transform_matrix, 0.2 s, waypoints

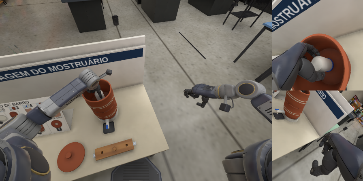R 414 -299 362, 2 7 -100, 69 72 7, 29, tips 16 16 107, 16 78 108, 6 43 74, -10 40 66, -21 39 60. L 513 238 290, -13 -11 -99, -78 -61 17, 52, tips 14 -13 124, 24 -80 126, 6 -79 125, -10 -40 66, -22 -39 60. Base. Head 0 54. Camera 106 -1 886, 58 0 -81, 0 -100 0
right matrix: -0.725 0.688 0.022 0.414 0.688 0.723 0.070 -0.299 0.032 0.066 -0.997 0.362; gripper: 0.029; thumb: 0.016 0.016 0.107; index: 0.016 0.078 0.108; middle: 0.006 0.043 0.074; ring: -0.010 0.040 0.066; little: -0.021 0.039 0.060
left matrix: 0.615 -0.778 -0.131 0.513 -0.788 -0.605 -0.110 0.238 0.007 0.171 -0.985 0.290; gripper: 0.052; thumb: 0.014 -0.013 0.124; index: 0.024 -0.080 0.126; middle: 0.006 -0.079 0.125; ring: -0.010 -0.040 0.066; little: -0.022 -0.039 0.060
base: 0.000 0.000 0.000
head: 0.000 0.944

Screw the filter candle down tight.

right index: 0.017 0.078 0.108; little: -0.021 0.040 0.059
left matrix: 0.679 -0.723 -0.124 0.512 -0.734 -0.670 -0.113 0.239 -0.001 0.168 -0.986 0.289; gripper: 0.048; thumb: 0.016 -0.012 0.124; index: 0.024 -0.075 0.126; middle: 0.006 -0.074 0.125; ring: -0.010 -0.040 0.065; little: -0.021 -0.039 0.059
